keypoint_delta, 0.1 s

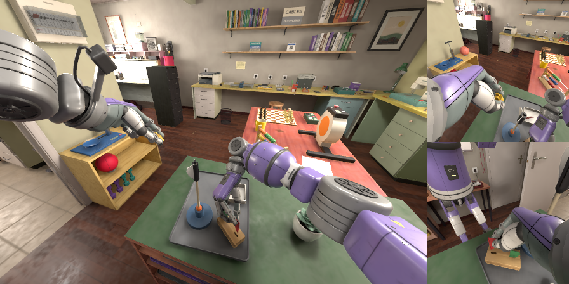R 63 431 246, 27 81 -51, -88 0 -47, 0, tips 14 39 124, 23 50 126, 6 52 125, -10 41 59. L -138 175 303, 54 82 21, 40 -2 -92, 10, tips 15 -32 124, 24 -57 126, 6 -58 125, -11 -43 56. Base. Camera 1312, 0 53 85, 100 0 0

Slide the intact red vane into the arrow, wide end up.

R504485504487500491485500495t501510496i499495498m500494497r500501498 L500500500496500510504500490t501488497i498508497m500503499r500500500 B500500500
